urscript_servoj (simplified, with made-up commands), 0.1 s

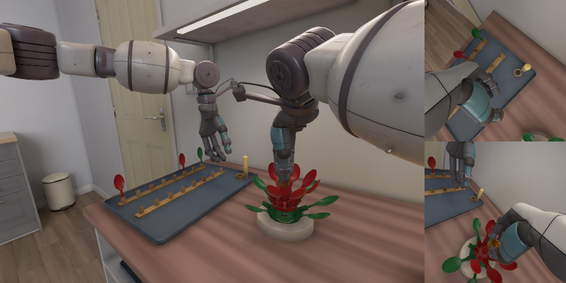R joints 99 28 -68 101 49 -76 43, 784 51 138, 1 1 -100, 91 42 1, 17, tips 21 37 153, 33 74 154, 8 76 153. L joints 129 45 -109 78 101 -80 108, 836 282 133, -14 -61 -78, -16 -76 62, 38, tips 21 -29 153, 34 -87 155, 9 -87 155. Torso joints 414. Base. Camera 348 -147 323, 70 68 -23, 68 -73 -7
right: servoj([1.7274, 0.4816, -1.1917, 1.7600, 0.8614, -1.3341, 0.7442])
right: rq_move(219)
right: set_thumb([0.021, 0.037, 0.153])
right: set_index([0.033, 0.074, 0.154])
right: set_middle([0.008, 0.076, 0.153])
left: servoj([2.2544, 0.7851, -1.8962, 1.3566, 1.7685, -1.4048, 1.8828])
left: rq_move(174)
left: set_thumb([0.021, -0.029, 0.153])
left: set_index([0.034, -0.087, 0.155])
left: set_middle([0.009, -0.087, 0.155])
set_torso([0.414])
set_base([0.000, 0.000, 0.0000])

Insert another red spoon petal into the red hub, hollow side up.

right: servoj([1.7229, 0.4792, -1.1965, 1.7545, 0.8596, -1.3311, 0.7427])
right: rq_move(251)
right: set_thumb([0.025, 0.059, 0.147])
right: set_index([0.032, 0.066, 0.151])
right: set_middle([0.008, 0.069, 0.151])
left: servoj([2.3204, 0.8093, -1.9521, 1.3834, 1.6387, -1.4828, 1.9559])
left: set_thumb([0.022, -0.028, 0.153])
set_torso([0.412])
set_base([0.000, 0.000, 0.0001])
